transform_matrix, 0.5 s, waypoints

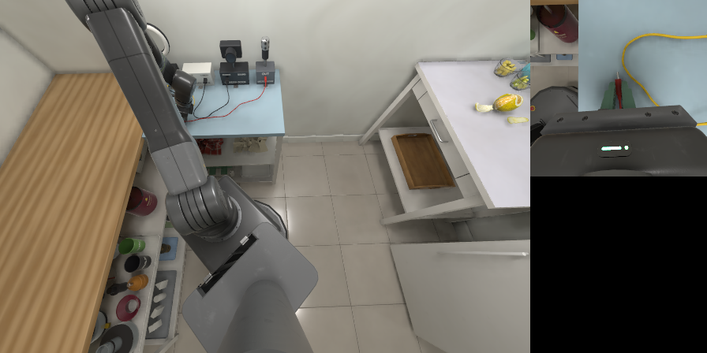R 584 -169 16, 29 37 -88, 79 -62 0, 10. Base. Camera -128 -42 720, 27 -27 -93, -71 -70 0
matrix: 0.546 0.786 0.289 0.584 0.692 -0.618 0.373 -0.169 0.472 -0.004 -0.881 0.016; gripper: 0.010
base: 0.000 0.000 0.000

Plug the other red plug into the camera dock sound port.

matrix: 0.721 0.578 0.384 0.574 0.508 -0.816 0.276 -0.214 0.472 -0.004 -0.881 0.062; gripper: 0.000
